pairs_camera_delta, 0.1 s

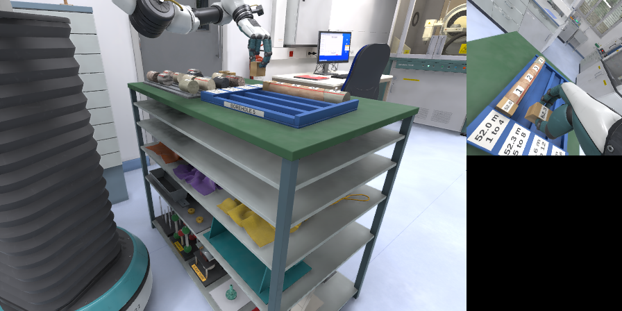R 85 -313 846, -1 91 41, 65 31 -69, 24, tips 15 27 124, 24 66 125, 7 66 125, -10 42 56, -22 42 51. Base. Camera 1060, 1 -91 -41

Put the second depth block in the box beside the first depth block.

position x=+0 y=+5 z=+2 rotation rx=-0.1 ry=+0.0 rz=+0.0 grip=-15 thumb thumb_x=+4 thumb_y=+32 thumb_z=-13 index index_x=-3 index_y=-17 index_z=-6 middle middle_x=-1 middle_y=-16 middle_z=-7 ring ring_x=+0 ring_y=-1 ring_z=+0 little little_x=+1 little_y=-1 little_z=+1 | base forward=+0 left=+0 turn_left=+0.0
